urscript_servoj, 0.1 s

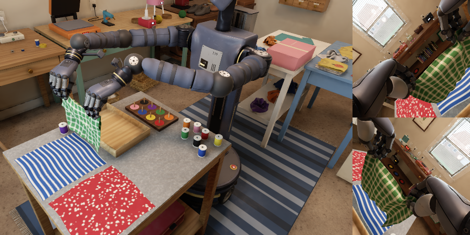R joints 88 31 -71 57 85 -48 -10, 779 -178 997, 30 14 -94, 80 51 33, 0, tips 16 45 122, 21 58 125, 4 54 124, -13 52 122, -27 54 109. L joints 93 8 -82 60 45 -62 50, 763 -6 1001, 34 2 -94, -93 16 -33, 0, tips 16 -46 121, 21 -58 125, 4 -56 124, -13 -53 122, -28 -55 109. Torso joints 574. Base. Camera 1101 669 1525, -61 -53 -59, -69 72 7
servoj([1.5379, 0.5411, -1.2450, 0.9966, 1.4919, -0.8376, -0.1815]) # right
rq_move(255) # right
set_thumb([0.016, 0.045, 0.122]) # right
set_index([0.021, 0.058, 0.125]) # right
set_middle([0.004, 0.054, 0.124]) # right
set_ring([-0.013, 0.052, 0.122]) # right
set_little([-0.027, 0.054, 0.109]) # right
servoj([1.6267, 0.1394, -1.4232, 1.0502, 0.7809, -1.0786, 0.8702]) # left
rq_move(255) # left
set_thumb([0.016, -0.046, 0.121]) # left
set_index([0.021, -0.058, 0.125]) # left
set_middle([0.004, -0.056, 0.124]) # left
set_ring([-0.013, -0.053, 0.122]) # left
set_little([-0.028, -0.055, 0.109]) # left
set_torso([0.574])
set_base([0.000, 0.000, 0.0000])

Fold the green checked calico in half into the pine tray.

servoj([1.5318, 0.5001, -1.2530, 0.9356, 1.4598, -0.8079, -0.1681]) # right
set_thumb([0.018, 0.058, 0.116]) # right
set_index([0.020, 0.047, 0.121]) # right
set_middle([0.004, 0.051, 0.122]) # right
servoj([1.6097, 0.1191, -1.4220, 0.9849, 0.7729, -1.0333, 0.8459]) # left
set_thumb([0.017, -0.059, 0.115]) # left
set_index([0.020, -0.047, 0.121]) # left
set_middle([0.004, -0.053, 0.123]) # left
set_ring([-0.013, -0.054, 0.122]) # left
set_little([-0.028, -0.056, 0.109]) # left
set_base([0.000, 0.000, -0.0002])
